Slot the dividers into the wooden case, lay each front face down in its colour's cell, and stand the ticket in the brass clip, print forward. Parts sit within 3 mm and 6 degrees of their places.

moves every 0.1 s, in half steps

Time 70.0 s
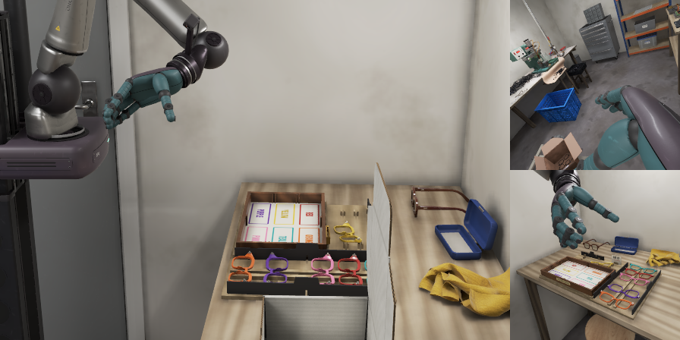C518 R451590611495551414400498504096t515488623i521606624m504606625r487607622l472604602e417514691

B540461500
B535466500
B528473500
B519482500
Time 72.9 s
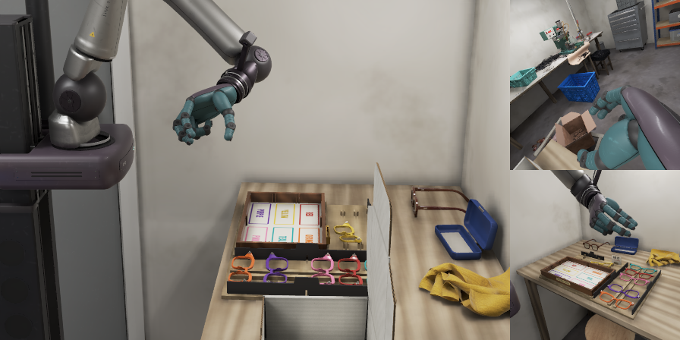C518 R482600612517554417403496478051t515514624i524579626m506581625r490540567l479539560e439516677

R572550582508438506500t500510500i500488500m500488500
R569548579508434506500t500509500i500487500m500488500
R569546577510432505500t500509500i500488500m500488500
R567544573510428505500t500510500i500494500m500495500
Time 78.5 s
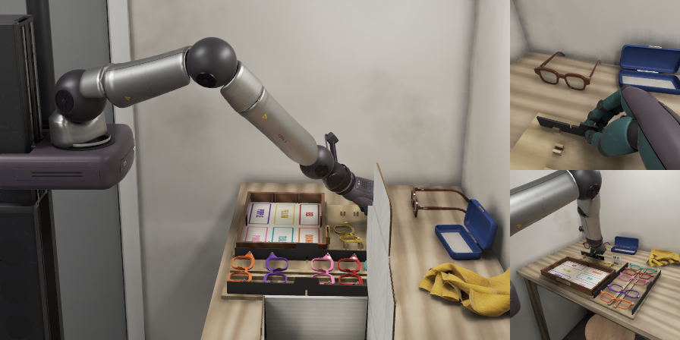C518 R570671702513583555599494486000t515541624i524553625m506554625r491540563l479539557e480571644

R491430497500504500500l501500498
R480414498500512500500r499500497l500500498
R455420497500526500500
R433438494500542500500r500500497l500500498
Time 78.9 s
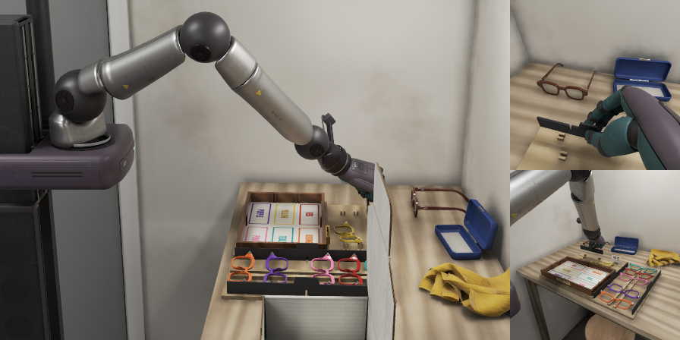C518 R567659702516583554598495480000t515540624i524553625m506553625r490540560l479539554e476556650

R422460487500556500500
R422472481499564498500
R426482479499566498500r500501498l500501499
R429488483497566499500
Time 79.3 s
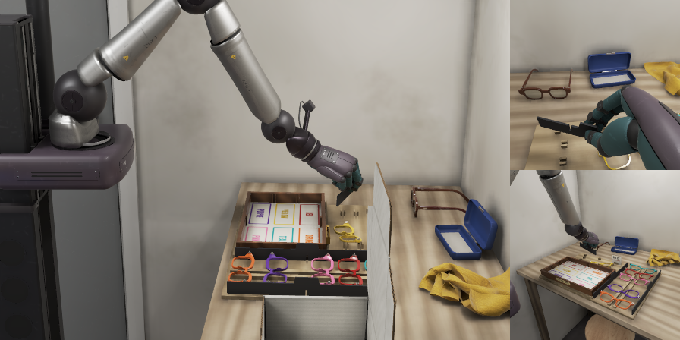C518 R555654700533582546586495449000t515540624i524553625m506553625r491540558l479539553e471538679

R430492484497566499500
R433496488497566499500i497491496r499501499l500501499
R434498490498568501500e460494624
R434500492500566500500e461500607
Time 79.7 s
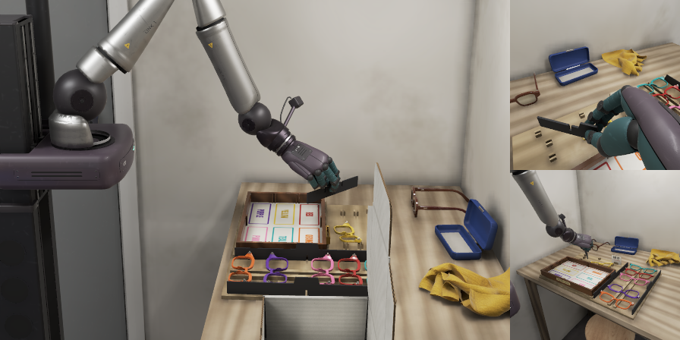C518 R545653697548582530560494420000t515540624i523553625m506553625r490541556l478541551e464534702

R432502492500566500500r500502499l500501499e465502589
R432504490500566500500
R430506491498566501500
R425508490499562503500
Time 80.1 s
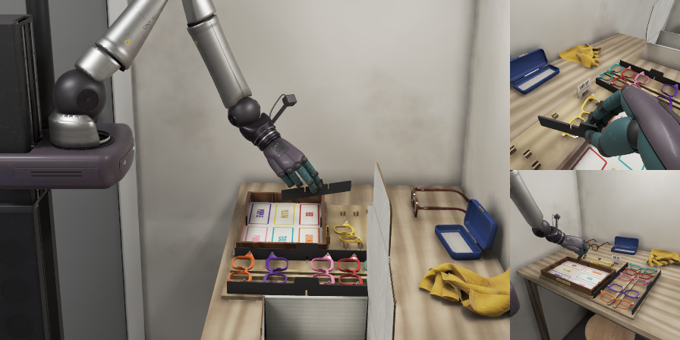C518 R534653695557582510526494404000t515540624i523553625m506553625r490543556l478542550e459534714

R426512492499558503500
R428514491501550502500
R434518492501542502500
R441522492501532502500
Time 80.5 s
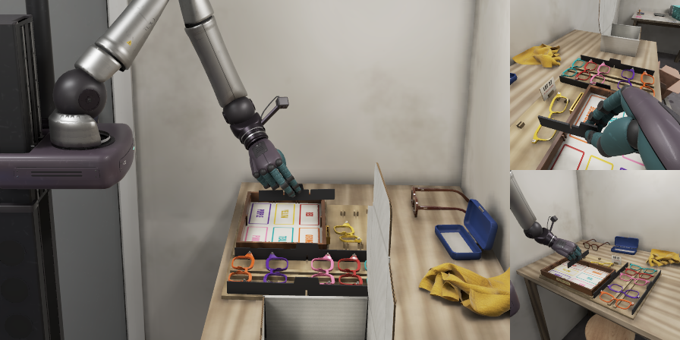C518 R522655692556582493495494400000t515540624i523553625m506553625r490543556l478542550e458535717

R456524493501520502500
R471524495
R484516495
hold
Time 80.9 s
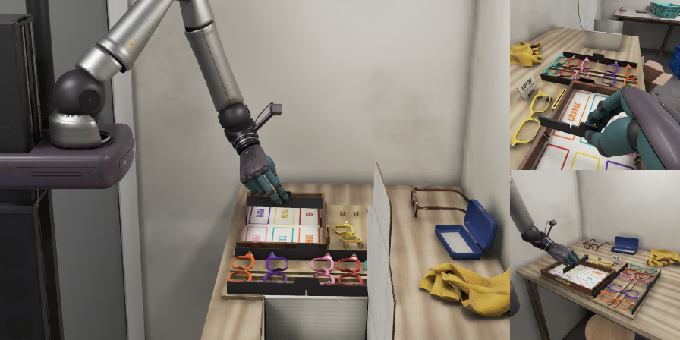C518 R517659692555583488487494401000t515540624i523553625m506553625r490543556l478542550e459537719

hold
R497500499
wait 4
R499500496
hold
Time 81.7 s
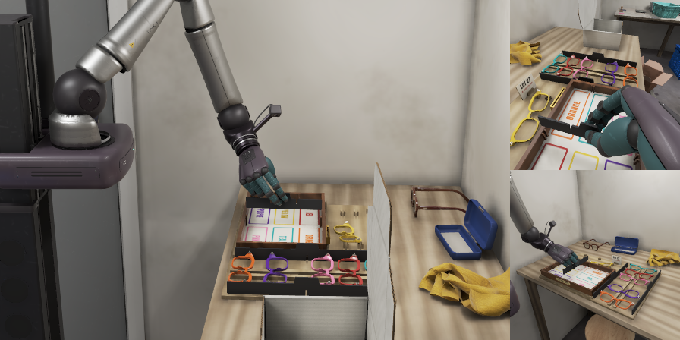C518 R516659691555583488487494401000t515540624i523553625m506553625r490543556l478542550e460538719

hold
hold
R497502499496500501500t501518493m499491495
R498504501495498504500
R499506503493496504500
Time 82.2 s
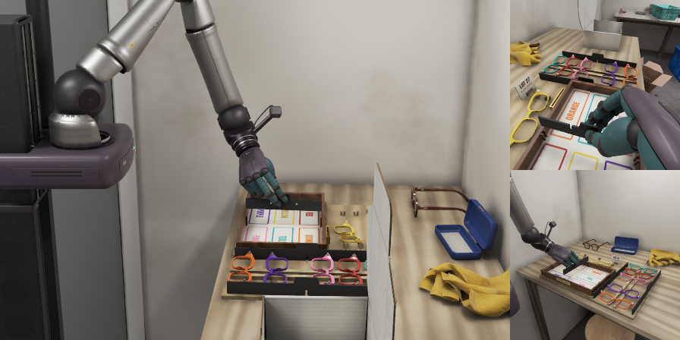C518 R516660691554583487487492401000t515540624i523553625m505553625r490543556l478542550e460538719

R499506503493496504500
R499508503
R499510503496498501500
R498508501
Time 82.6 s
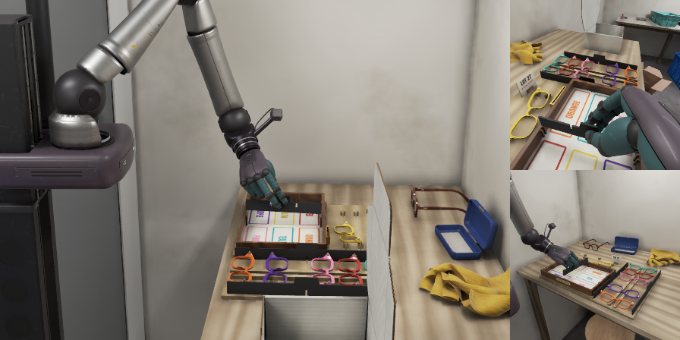C518 R516661692553584485489489401000t515540624i523553625m505553625r490543556l478542550e461540721

hold
hold
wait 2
R497500497
R497504497
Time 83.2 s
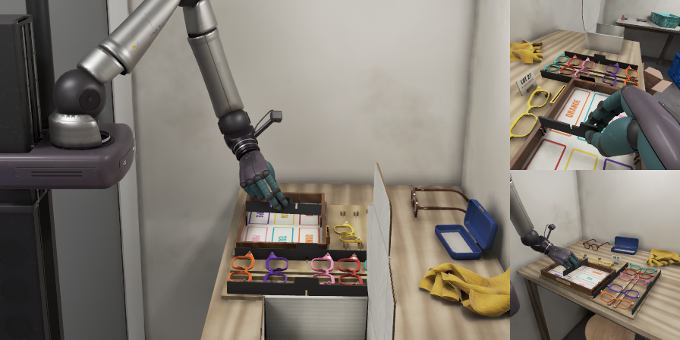C518 R516662692553584485490488401000t515540624i523553625m505553625r490543556l478542550e462541721

R497508497
R497508499
R499506498503498501500
R502504499
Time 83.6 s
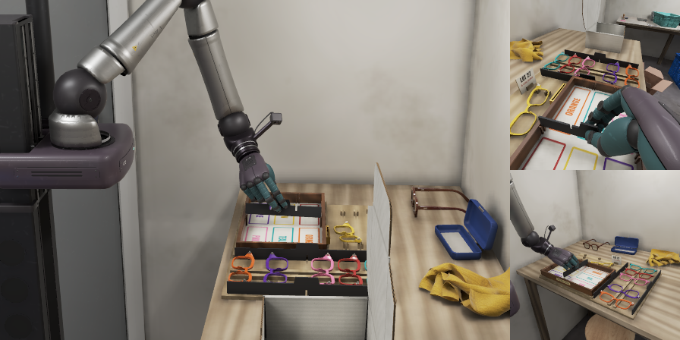C518 R516664692553584485490489401000t515540624i523553625m505553625r490543556l478542550e462542722

R501504497
R499506498500500500500
R497506499499500498500
R497508499499500496500
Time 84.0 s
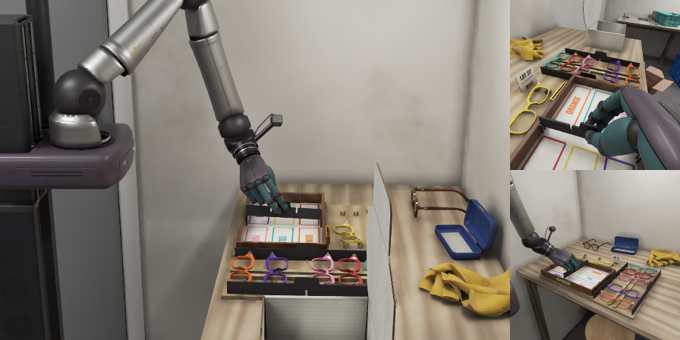C518 R516665692553584485490489401000t515540624i523553625m505553625r490543556l478542550e463543722

R497508499501500496500
R496510499501500496500t500518493m500492496
R496512499501500496500
R495512497
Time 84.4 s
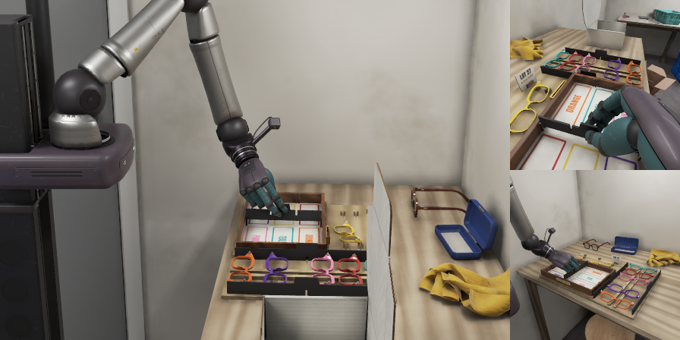C518 R516667692555582486490489401000t514540624i523553625m505553625r490543556l478542550e463544724

R497512497
R497512497e502516514
R497514499e502516514
R497514499
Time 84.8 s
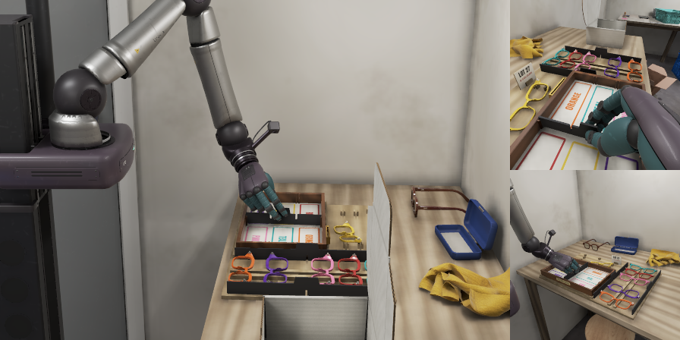C518 R516669692555582485490489401000t515540624i523553625m505553625r490543556l478542550e464547726

R497510499
hold
hold
R497500499
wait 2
Rt500509497i499495498m500496498
R497498499t500499500i500499500m500499500
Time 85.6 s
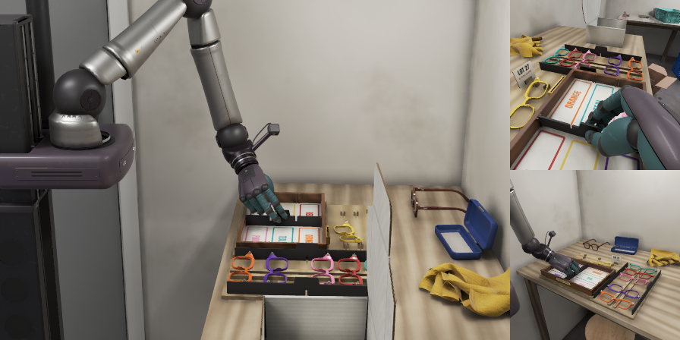C518 R516670692555582486490489401000t515540624i523554625m505553625r490543556l478542550e464548726

R497496499t500498500i500502500m500502500
R497492499t500499500i500501500m500501500
R498474494t500499500i500503500m500503500
R500452485t500496500i500504500m500504500
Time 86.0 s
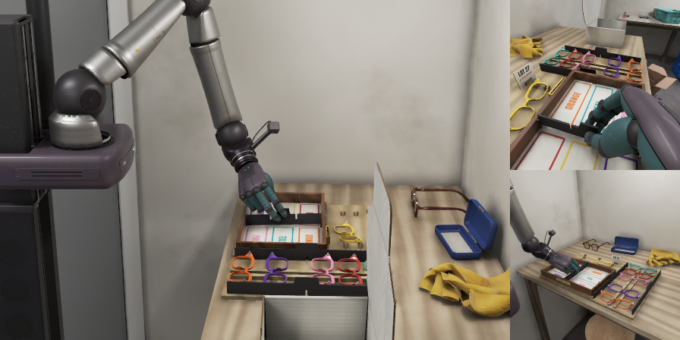C518 R516668692555582486490489401003t515538624i523556625m505556626r490543556l478542550e464547726

R502440453499502498500t500494500i500506500m500507500r500498504l500499503
R503440417m501505500r500499503
R505452385501502497500t500497500r500498507l501498506
R505466370t500499500r500499504l501499503
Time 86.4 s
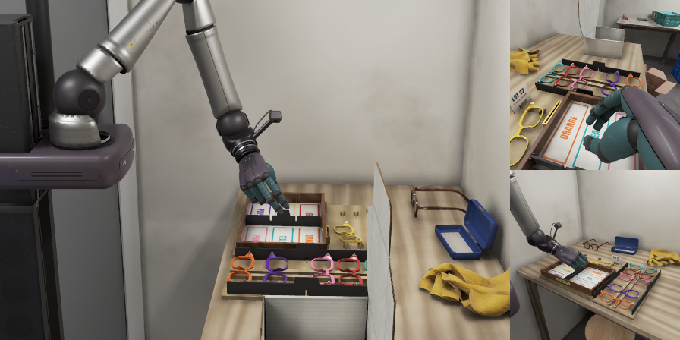C518 R517659678556582485489490401014t515532624i523561625m506561626r490541561l478540555e461539718

R504480362503502497500l500500502
R506488360r500500502l500500502
R506494360503504495500r500500502e528506455
R506496360e531512452
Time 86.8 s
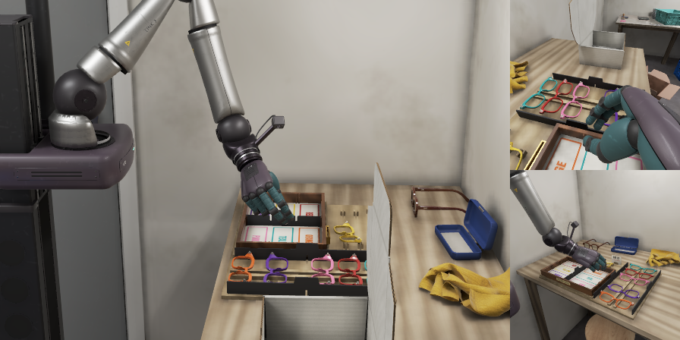C518 R519657655557581486488491401015t515532624i523561625m506561626r490541564l478540557e464537710

R504500360501504496500r500500502l500500502
R504502360501502497500i501500500r500500502
R506504360503502497500
R506506362503502497500
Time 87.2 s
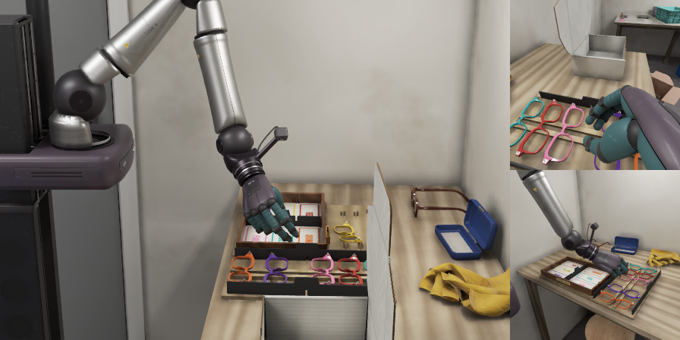C518 R520657631558580486486493401015t515532624i524561625m506561626r490541566l478540559e470540698

R503512371l501499501
R503516384501502497500
R503520403
R502522422
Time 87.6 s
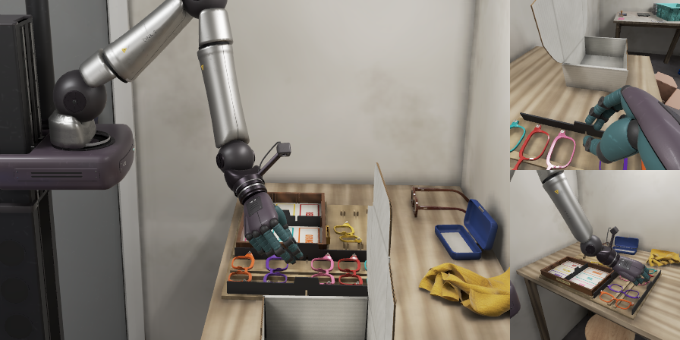C518 R521660612559580486485494401015t515532624i524561625m506561626r490541566l479539560e475543682

R502526447
R500526466
R499518484
hold
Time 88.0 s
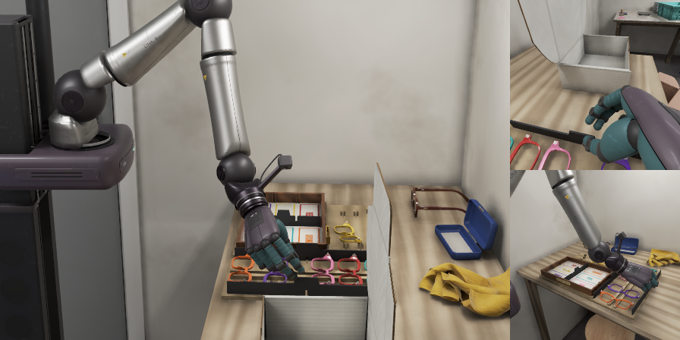C518 R521664606559580486485494401015t515532624i524561625m506561626r490541566l479539560e477547675

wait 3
R498500501
hold
R499500503
hold
hold
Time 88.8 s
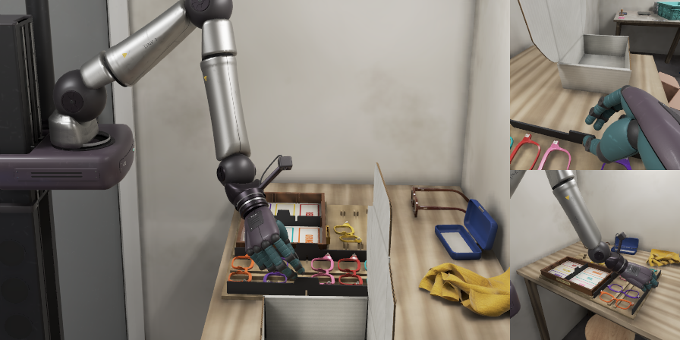C518 R521665606559579486485494401015t515532624i524561625m506561626r490541566l479539560e478547675

hold
R497516499
R496532499
R498538501
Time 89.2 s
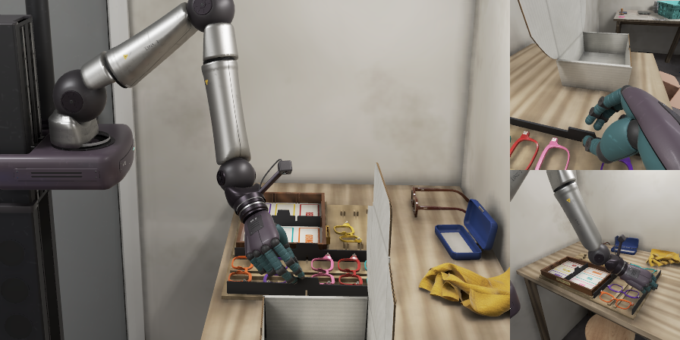C518 R521668606559580486485494401015t515532624i524561625m506561626r490541566l479539560e479549674

R498532501t500505500i500495500m500494500
R498520501
R497512499t500505500i500495500m500494499
Rt500505500i499494500m500494499
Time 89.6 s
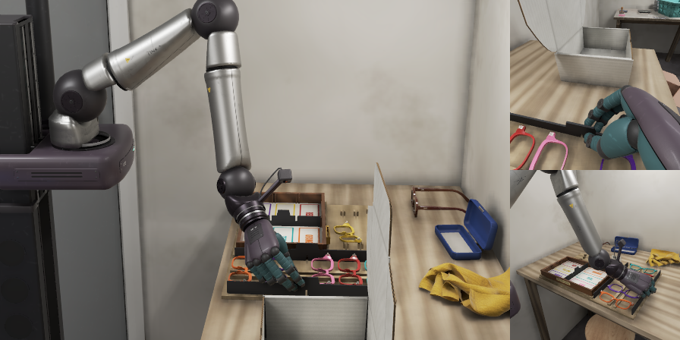C518 R521671606559579486485494401004t515537624i524556626m506555625r490541566l479539560e481553673

Rt500504500i500494500m500495500
Rt500504500m500496500
Rt501504499i499498499m500498499l500500499
Rt502512495i498496497m500496496r500500498l500500498
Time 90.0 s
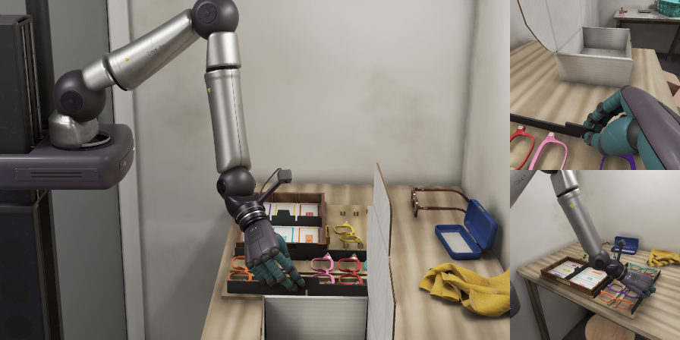C518 R521671606559579486485494401000t515538625i524553626m506553626r490541566l479539559e481553673

Rt502520492i497493496m499492495r500500497l501500497
R498488501t502519492i498492496m499491495
R498470501i498490496r500500497l501501497
R497442503r500500497
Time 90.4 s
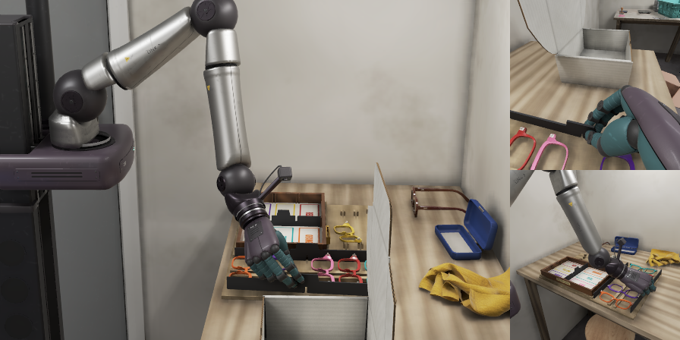C518 R521669606559579486485494401000t515540624i523553625m506553625r490540562l479539556e480552673

R497416509500496500500l500500498
R493408532500488500500r500500497l500500498
R488418561500474500500
R485440585500460500500i498491497r500501497l500501498
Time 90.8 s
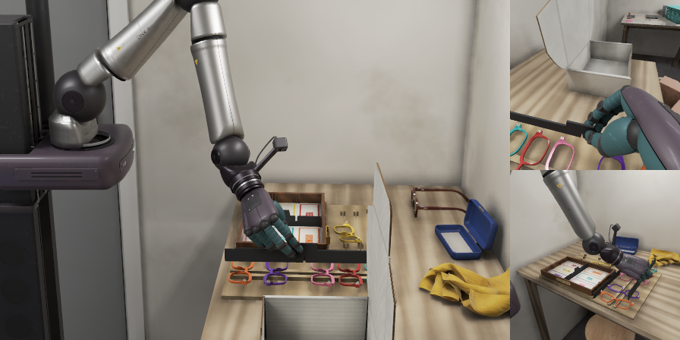C518 R520655613560580492494494400000t515540624i524553625m506553625r491540559l479540554e471539677

R484460595502450499500
R484476595502444499500
R484484595502440499500m499491495r499501498l500501498
R485490593501438497500
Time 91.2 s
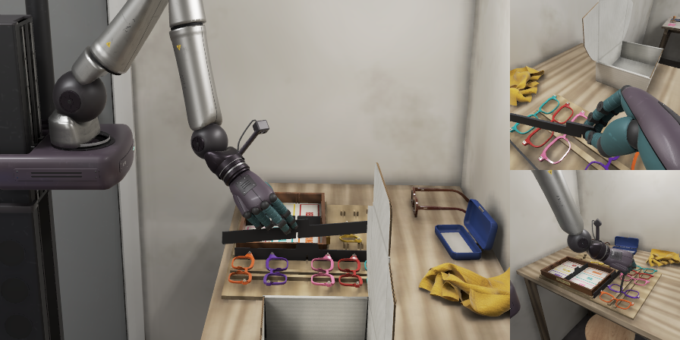C518 R518651630559580511526494404000t515540624i524553625m506553625r490542557l479541552e462530672

R486494588501436497500e470484459
R487496586502436499500e477490459
R487498584500436500500e479494460
R489500583500436500500e482496462
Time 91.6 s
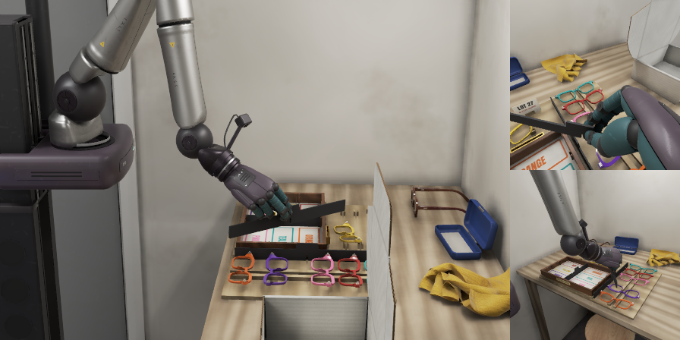C518 R516650646551580532559494420000t515540624i524553625m506553625r490542556l478541551e457527665

R488502581502436499500e487500464
R489502583502436499500
R490502587502436499500
R489504592500438500500
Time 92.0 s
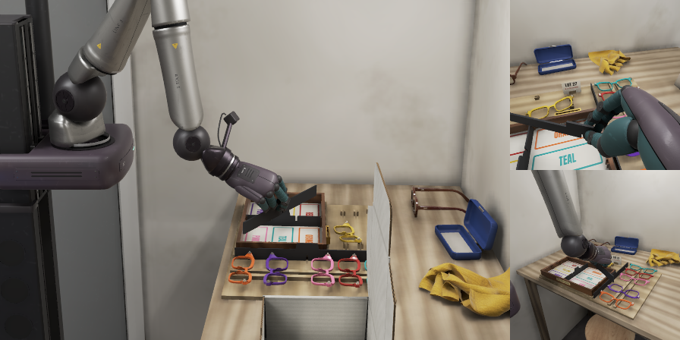C518 R514650661536579549584494447000t515540624i524553625m506553625r490542556l478541551e455528661

R489506596500440500500
R486510595500446500500
R487514592500452500500
R489516583502462499500
